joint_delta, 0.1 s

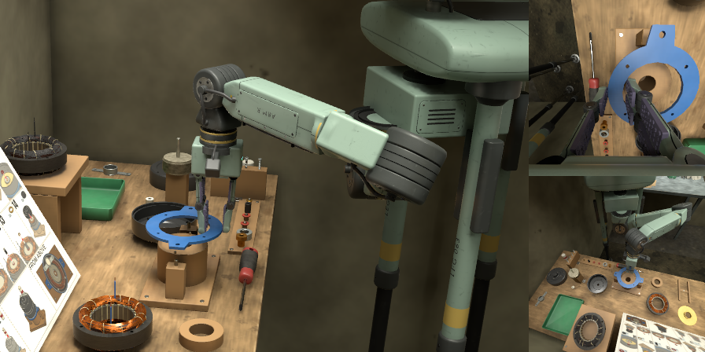R joints -75 109 67 130 60 94 -129, 546 18 128, 0 1 -100, 93 -37 -1, 27. Torso joints 599. Base. Camera 946 1387 768, -31 -88 -36, -95 31 6

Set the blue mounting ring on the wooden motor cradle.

R496496503506509493500473 B500500500
